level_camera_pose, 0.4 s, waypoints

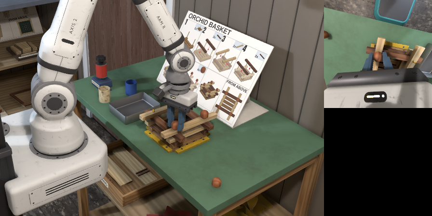R 66 735 1098, 0 100 0, -80 0 59, 25. Base. Camera 828, 2 53 85, 100 -3 0
R517684524500600500420500559025 B500500500

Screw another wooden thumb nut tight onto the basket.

R517684524499600500453500588040
